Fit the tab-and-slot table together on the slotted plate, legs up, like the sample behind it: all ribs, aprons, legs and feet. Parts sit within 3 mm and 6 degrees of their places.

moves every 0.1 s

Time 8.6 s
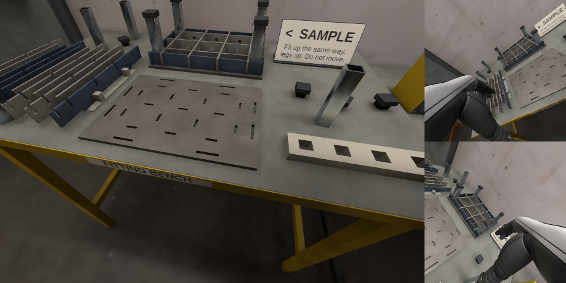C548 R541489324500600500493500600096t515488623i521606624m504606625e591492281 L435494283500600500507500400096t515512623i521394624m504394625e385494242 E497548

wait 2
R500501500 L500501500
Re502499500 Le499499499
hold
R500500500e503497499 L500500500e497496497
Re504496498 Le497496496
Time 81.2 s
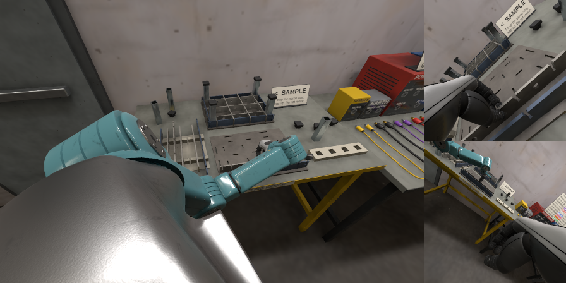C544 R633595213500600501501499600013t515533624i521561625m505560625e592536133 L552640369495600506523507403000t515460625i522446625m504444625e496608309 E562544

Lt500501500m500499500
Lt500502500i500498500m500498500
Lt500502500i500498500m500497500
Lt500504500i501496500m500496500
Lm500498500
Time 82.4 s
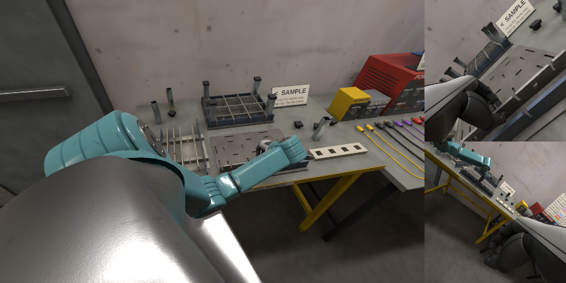C544 R633596213500600501501499600013t515533624i521561625m505560625e592536133 L552640368495600506523507403012t515467625i521439625m504440625e496608309 E562544

L490481502500504500500i500501500
L479480504500509500500
L464486508501517499500
L450494511501524499500e429506509
L444497512501528499500
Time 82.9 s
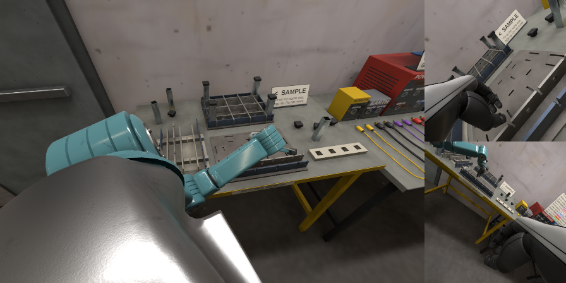C544 R633596213500600501501499600013t515533624i521561625m505560625e592536133 L538632371498600507501507400011t515467625i521440625m504440625e477610312 E562544

L443497512500528499500
L444498511500528498500
L444498511501528498500
L444497511501528499500
L444497512500527499500
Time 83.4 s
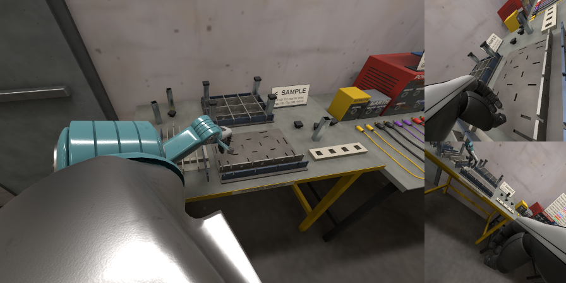C544 R633595213500600501501499600013t515533624i521561625m505560625e592536133 L509631377504600509451509413011t515467625i521440625m504440625e435599312 E562544

L444498512500527498500
L444498511500528498500
L445498511500527499500e463452502
L445498513500526499500e479468501
L445498514501526499500e495493499
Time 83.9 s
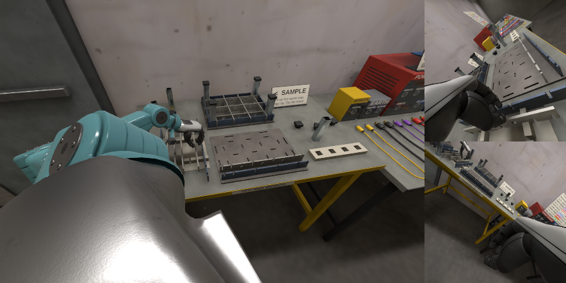C544 R633595213500600501501499600013t515533624i521561625m505560625e592536133 L480630383509599505417511446011t515467625i521440625m504440625e413576311 E562544

L446498512501527498500e504503504
L455502509500525498500
L466506507500520498500
L480512503500512499500
L491514501
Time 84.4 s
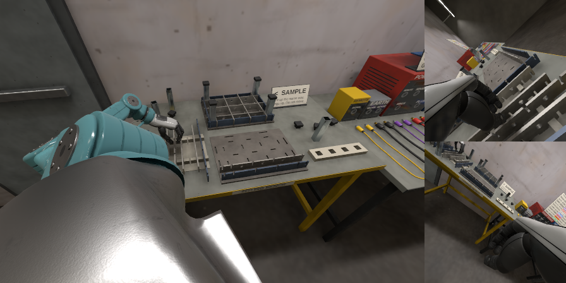C544 R633596213500600501501499600013t515533624i521561625m505560625e592536132 L459631387515599503403515480011t515467625i521440625m504440625e416577316 E562544

L498510500
hold
L500501500500500501500
hold
hold
